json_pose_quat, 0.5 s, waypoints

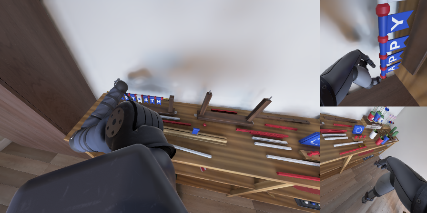R 511 -201 1177, 0 0 -100, 100 0 0, 96, tips 15 -12 123, 21 106 124, 4 106 125, -13 107 122, -28 104 102. L -16 792 1006, -67 51 -54, -64 -76 7, 18, tips 16 -23 125, 15 -69 126, 7 -44 66, -10 -42 58, -22 -41 53. Base. Head 70 46. Camera 77 76 1488, 24 65 -72, 94 -34 0
{"right": {"position": [0.511, -0.201, 1.177], "rotation": [0.000, 0.707, 0.707, 0.000], "gripper": 0.096, "thumb": [0.015, -0.012, 0.123], "index": [0.021, 0.106, 0.124], "middle": [0.004, 0.106, 0.125], "ring": [-0.013, 0.107, 0.122], "little": [-0.028, 0.104, 0.102]}, "left": {"position": [-0.016, 0.792, 1.006], "rotation": [0.134, -0.819, 0.316, 0.460], "gripper": 0.018, "thumb": [0.016, -0.023, 0.125], "index": [0.015, -0.069, 0.126], "middle": [0.007, -0.044, 0.066], "ring": [-0.010, -0.042, 0.058], "little": [-0.022, -0.041, 0.053]}, "base": [0.000, 0.000, 0.000], "head": [1.222, 0.801]}

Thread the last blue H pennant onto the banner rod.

{"left": {"position": [0.079, 0.716, 1.026], "rotation": [0.155, -0.694, 0.565, 0.420], "gripper": 0.019, "thumb": [0.015, -0.023, 0.125], "index": [0.015, -0.070, 0.126], "middle": [0.007, -0.044, 0.073], "ring": [-0.010, -0.041, 0.064], "little": [-0.021, -0.039, 0.059]}, "head": [1.220, 0.800]}
